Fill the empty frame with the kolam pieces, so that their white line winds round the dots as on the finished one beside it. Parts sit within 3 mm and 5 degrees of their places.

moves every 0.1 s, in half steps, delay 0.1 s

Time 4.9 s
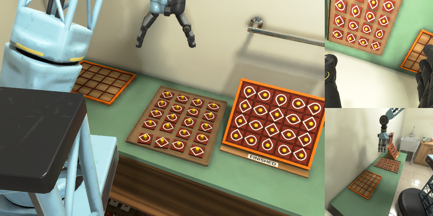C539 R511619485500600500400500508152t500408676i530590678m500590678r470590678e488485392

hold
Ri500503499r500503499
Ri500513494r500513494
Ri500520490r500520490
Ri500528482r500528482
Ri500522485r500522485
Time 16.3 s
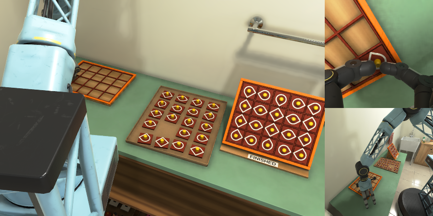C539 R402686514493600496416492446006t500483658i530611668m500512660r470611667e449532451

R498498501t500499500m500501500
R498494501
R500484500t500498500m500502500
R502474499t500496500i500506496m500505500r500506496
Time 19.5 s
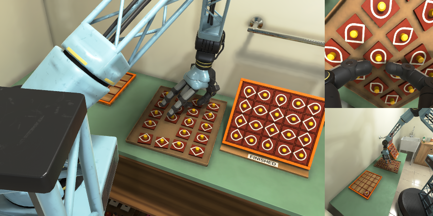C539 R541682474493600496411492456022t500476658i530625657m500521660r470624657e530522407

hold
R497512500502498499500t500504500m500496500
R496524498t500505500m500495500
R496528498500498500500t500505500m500495500
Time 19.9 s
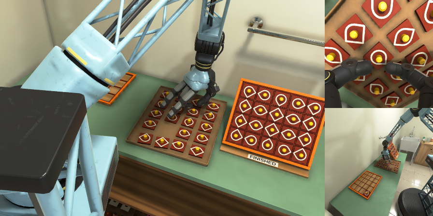C539 R541684474493600497411493455019t500477658i530625657m500520660r470624657e530522408

R499522498t500504500m500495500
R499512498t500503500m500495500
Rt500503500m500495500
R498502501t500504500m500495500
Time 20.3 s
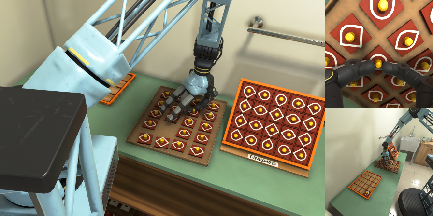C539 R541688473493600496411492455009t500482658i530625657m500514660r470624657e531525410

Rt500500499m500499500
R500500500t500501498i500497502m500497498r500498503
Ri500493506r500495504
R500498500t500502499i500493506m500496498r500494505
R500494500i500493505r500493506
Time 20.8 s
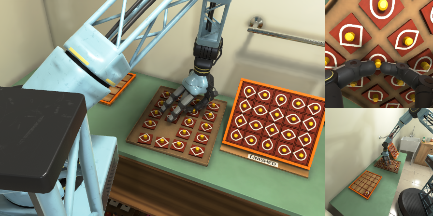C539 R541688474493600496411492455006t500483657i530621660m500512660r470621660e531525410

R500482500i500493505r500494504e490486498
R497472500i500494504r500494505
R487468503i500496503r500494504
R472470507
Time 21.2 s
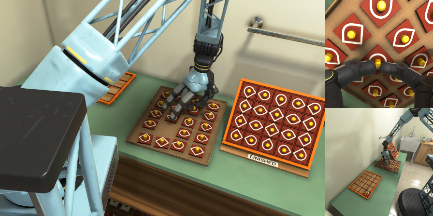C539 R540684474493600496411493455006t500483658i530613666m500512660r470614665e529523409

R449466516
R425464523
R401476527500502500500
R383492534
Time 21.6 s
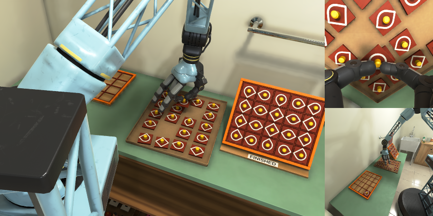C539 R527677477494600497411493455006t500483658i530611667m500512660r470611667e523516410

R374500536498502501500
R373500537498502501500
R373500535500502500500
R373500535500502500500
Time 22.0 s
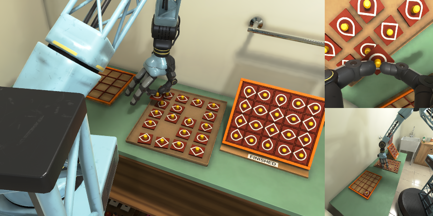C539 R500676485493600496410492457006t500483658i530611667m500512660r470611667e509513419

R374500536500502500500
R374500536501502502500
R373500535501502502500
R375498533500502500500
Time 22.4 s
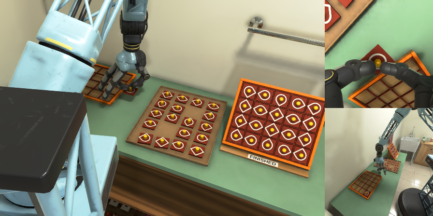C539 R473677492493600497409493458006t500483658i530611667m500512660r470611667e493513428

R374500536500502500500
R374500536
R376500535500502503500e420512532
R376498535e419514530
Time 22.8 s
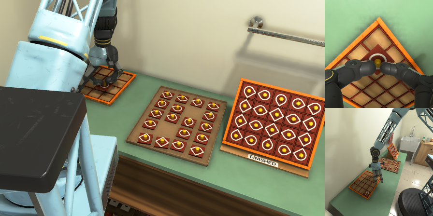C539 R446677499494600496409493460006t500483658i530611667m500512660r470611667e477515436

R380504534500502500500e426520530
R393512531
R417522525501502502500
R439526517
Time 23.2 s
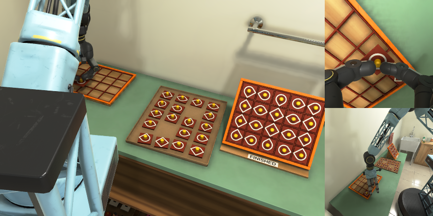C539 R421678506493600496408492461006t500483658i530611667m500512660r470611667e460519443

R464524509
R479518507
R491510502
hold
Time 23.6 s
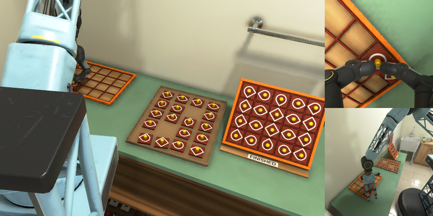C539 R414683508493600496408492462006t500483658i530611667m500512660r470611667e454524447

hold
hold
hold
R500504500502500499500
R503508500
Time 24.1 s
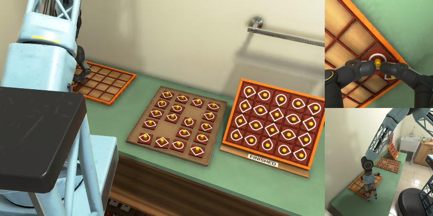C539 R414683508493600497408492462006t500483658i530611667m500512660r470611667e454524447

R502510499
R503512500500502500500
R500512500
R500510500
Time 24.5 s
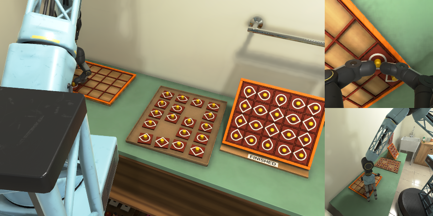C539 R414685508493600497408493462006t500483658i530611667m500512660r470611667e453525447

hold
hold
hold
R500500500m500498499
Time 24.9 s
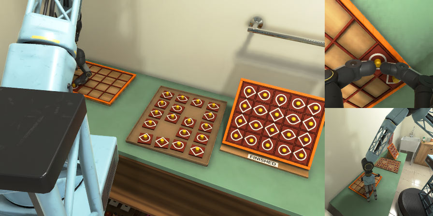C539 R414686508493600497408493462006t500483658i530611667m500512660r470611667e453526448

R500498500t500501500m500499500
Rt500499500m500501500
R500494500
R500484500t500498500m500502500
R502474499t500496500i500506496m500505500r500506496
R513474497t500493500i500509493m500508500r500510493
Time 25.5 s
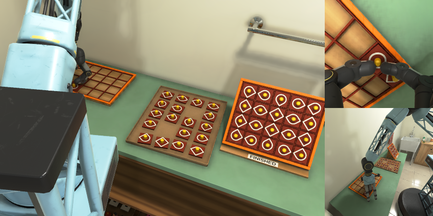C539 R414685508493600497408493462007t500482658i530611667m500513660r470611667e453525447

R528478493i500510492m500508500r500511492
R550482485t500497500i500508494r500508494
R573482479i500506496r500505496
R598486474
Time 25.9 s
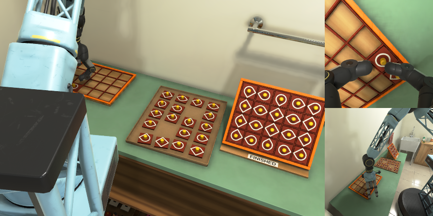C539 R420680507493600498408493462021t500476658i530621660m500521660r470622660e458521444

R617496469i500501499r500501499
R624500465497502500500
R624500465i500502498
R624500465500502500500r500502498
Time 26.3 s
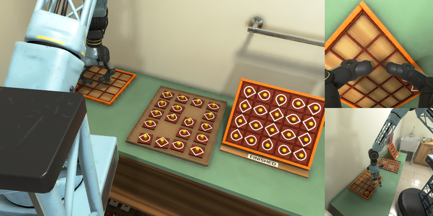C539 R443678501493600497408492463022t500476658i530623659m500522660r470623658e473516438

R624500465
R624500465
R623500466499502498500
R623500466
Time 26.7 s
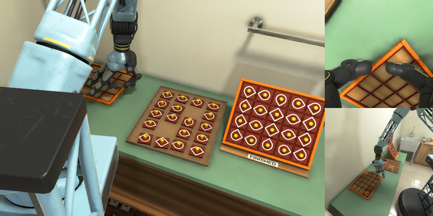C539 R470678493493600498407492463022t500476658i530623659m500522660r470623659e490514431

R623500466
R624500465500502500500
R623500466e561504460
R615502467
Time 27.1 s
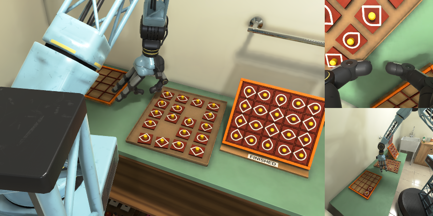C539 R497678486493600497407492465022t500476658i530623659m500522660r470623659e505514422

R604508472
R583514475499502498500
R561516483
R536514491
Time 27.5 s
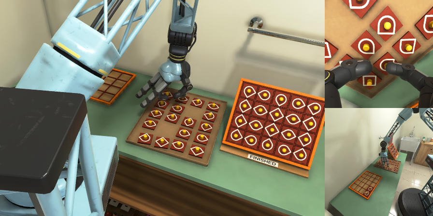C539 R520680480493600497407492465022t500476658i530623659m500522660r470623659e517517415

R521510493
R509504498
hold
hold
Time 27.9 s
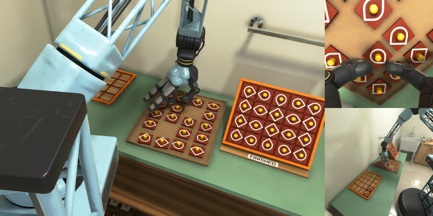C539 R525682479493600497406492466022t500476658i530623659m500522660r470623659e520519414

hold
R499512498t500503500i500502498m500496500r500502498
R499524496t500505500m500495500
R499528496m500495500
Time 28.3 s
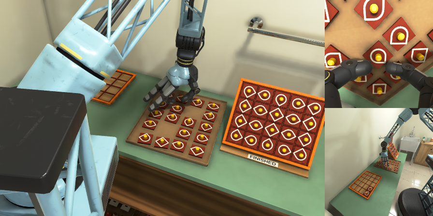C539 R525683478493600497406493466021t500477658i530623659m500521660r470623659e520519415

R499522498t500504500m500495500
R499512498t500503500m500495500
R500506500t500503500m500495500
Rt500504500m500495500
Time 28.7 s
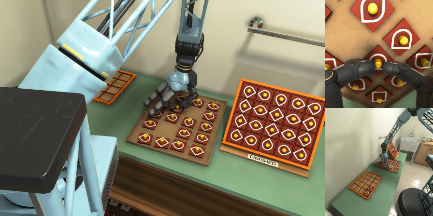C539 R525688478493600497406492466010t500481658i530622660m500515660r470622659e521522417

Rt500501500m500499500
Rt500500499i500501499m500497498r500501499
Ri500499501r500498501
R500498500t500502499i500497502m500495498r500497502
R500492500i500497502m500497499r500497502
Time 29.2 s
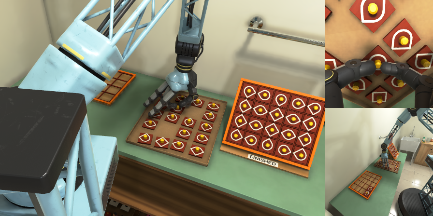C539 R525688478493600497406493466007t500482658i530621660m500512660r470621661e521522417

R500482500i500497502
R497472500t500502499i500494504r500502498
R487468503501504502500i500493505
R472470507501512502500
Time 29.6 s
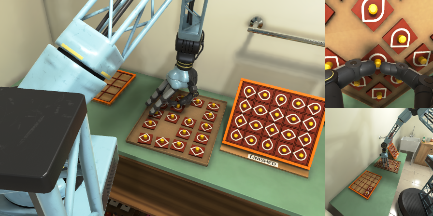C539 R525685478493600497406493466005t500483658i530617663m500512660r470612667e520520415

R449468513500522500500
R426464520499532498500
R401474524498544501500
R386490532498552501500
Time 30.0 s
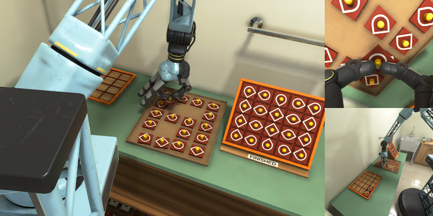C539 R514677481493600499402493481005t500483658i530611667m500512660r470611668e512513416

R380500534500554500500
R377500534500552500500
R384500528500550500500
R391500528500548500500
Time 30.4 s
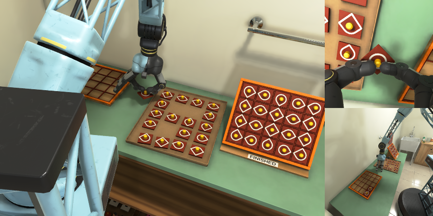C539 R489676487493600501402492520005t500483658i530611668m500512660r470611668e493509425

R393500531500548500500
R395498530500546500500
R396500528501546502500e400498523
R395500527501546502500e396500518
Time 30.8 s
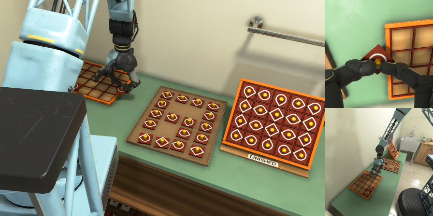C539 R466676494494600504416493554005t500483658i530611668m500512660r470611668e472508431

R395500527500544500500e398504514
R398504527500544500500
R399510526500544500500
R413518523500538500500
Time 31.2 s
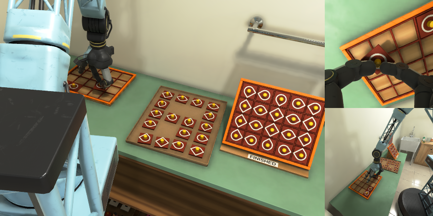C539 R443677499495600506440492579005t500483658i530611668m500512660r470611668e450509435

R432526517500530500500
R456526513500520500500
R475520508501510502500
R488510502503504500500
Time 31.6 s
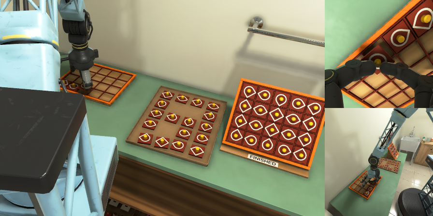C539 R428682503497600506460493591005t500483658i530611668m500512660r470611668e434514438

hold
R500500500
hold
hold
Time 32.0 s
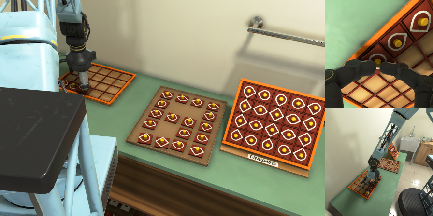C539 R427683504497600507462492592005t500483658i530611668m500512660r470611668e433515438

R502502499
R504506499
R504510499
R503512500
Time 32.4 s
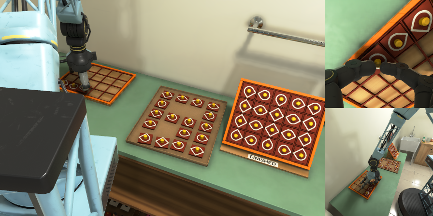C539 R427684504497600507462492592005t500483658i530611668m500512660r470611668e433516439

R500512500
R500512500
hold
hold
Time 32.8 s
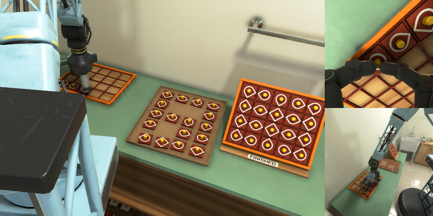C539 R427686504497600507462492592006t500483658i530611668m500512660r470611668e433517440

Rm500498500r500505496
R500502497t500501500m500499500r500503498
R500500497t500499500m500501500r500501500
R499498498
R500484500
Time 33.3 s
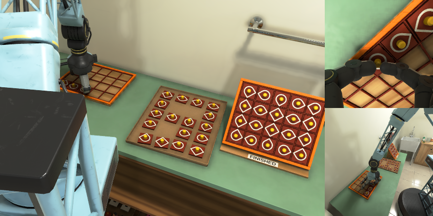C539 R427686503497600507462492592006t500483658i530611668m500512660r470612668e433517440

R502474499t500496500i500506496m500505500r500506496
R512474493t500493500i500509493m500508500r500509493
R526480484t500494500i500511492m500508500r500510492
R548484473i500508493r500508493
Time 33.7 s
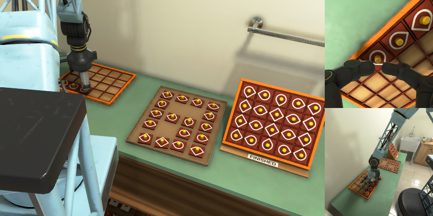C539 R428682503497600508462492592013t500480658i530615665m500516660r470615665e434514438

R569484461498498501500t500499500i500505496r500505495
R593488447i500502498r500503497
R611496437i500505496r500502498
R617500435i500503497
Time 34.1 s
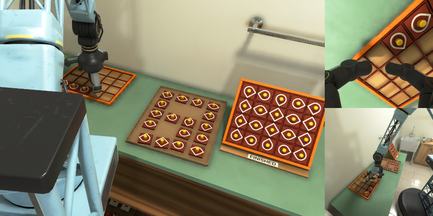C539 R443679495497600507461492592022t500476657i530622660m500521660r470623658e445508434

R619500433r500501499
R617500432499500498500
R617500432
R614500434
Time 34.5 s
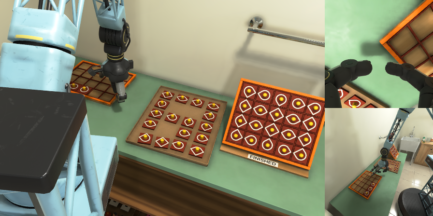C539 R468679480497600507461492592022t500476658i530624657m500521660r470624657e465504429

R613500436
R611500437500498500500
R613500436
R613500436
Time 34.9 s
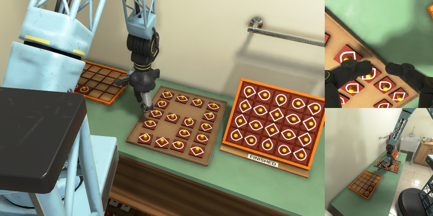C539 R493679467497600507460492591022t500476658i530625657m500521660r470624657e485502421

R613500436e573500456
R613500436e570500453
R614500434e575504446
R612502434e574508445
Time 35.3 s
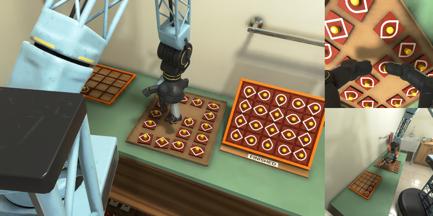C539 R517679453496600507460492591022t500476658i530625657m500521660r470624657e502502410

R604506440499500498500e566510448
R584510451e554514461
R563514464e542516476
R542514479e528514487
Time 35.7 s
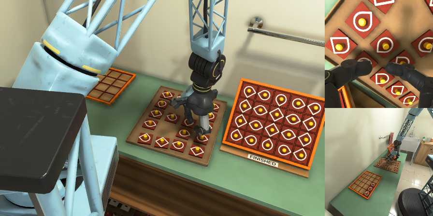C539 R539680440496600507459492591022t500476658i530625657m500521660r470624657e517504399

R524512488e517512496
R509508492e506506501
R503502497e500502503
Re497500503
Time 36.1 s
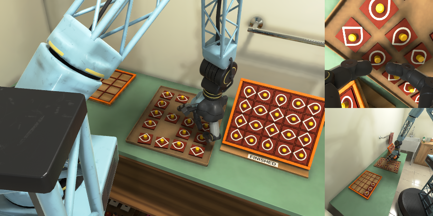C539 R545683437497600507459492591022t500476658i530625657m500521660r470624657e522506396

hold
Rt500501500
R500508500500498500500t500504500m500496500
R501518502t500505500
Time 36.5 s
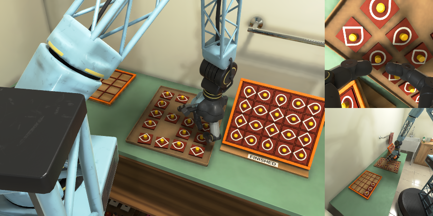C539 R546683437497600507459493591021t500476658i530625657m500521660r470624657e522507397

R501524502m500496500
R501522502t500504500m500495500
R500514500t500503500
R500506500t500503500m500496500
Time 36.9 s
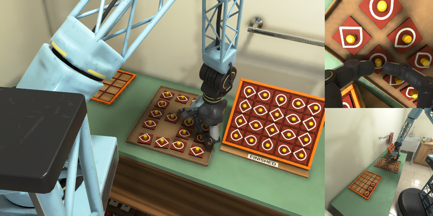C539 R546687437497600507459493591012t500481658i530625657m500517660r470624657e524510399

Rt500504500m500495500
Rt500504500
Rt500500499m500499500
Rt500500498i500496504m500498498r500497503
R500500500i500493506r500495504
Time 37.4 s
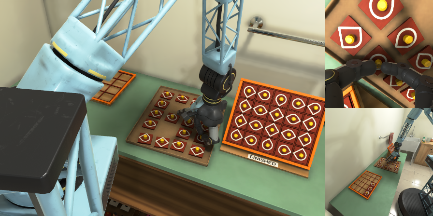C539 R546688437497600507459492591006t500484659i530625657m500513661r470624657e525510399

R500496500t500502499i500493506m500496498r500494505
R500486500r500493506
R498474501i500495504
R491468505r500494505
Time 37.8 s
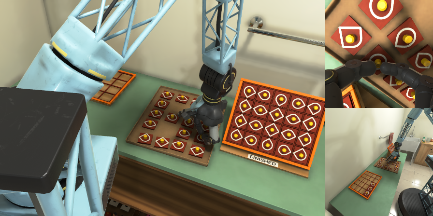C539 R546687437497600507459493591006t500483657i530618663m500512659r470619662e524510398

R479468512i500496503r500494504
R458468524r500496503
R437464536
R413472551
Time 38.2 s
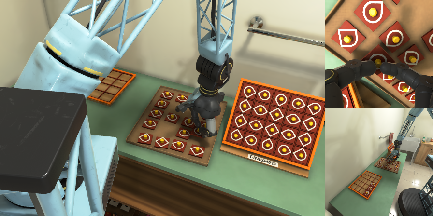C539 R541680440497600507459492591006t500483658i530614666m500512660r470612667e518504398

R394488564
R385500568
R387500567
R387500564501502502500
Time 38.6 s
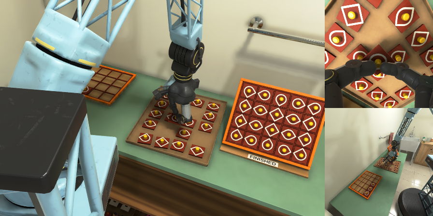C539 R520676452497600507459493591006t500483658i530613666m500512660r470612667e503500408

R387500564
R388500566
R387500567
R387500567
